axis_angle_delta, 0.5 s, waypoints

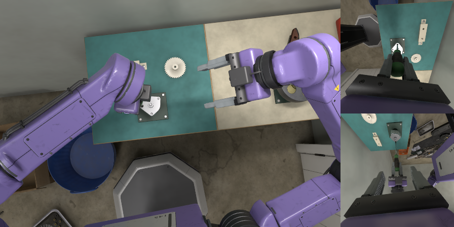R 418 -227 326, 6 73 -68, -100 0 -9, 70. L 439 -57 230, -1 0 -100, 95 -30 -1, 29. Camera 320 -127 930, 9 -1 -100, -19 -98 -1

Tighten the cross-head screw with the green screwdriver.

right position: 0.0 0.0 0.0
left position: 0.0 0.1 -0.2; rotation: 0.00 0.00 -1.00 72.1; gripper: 1.9
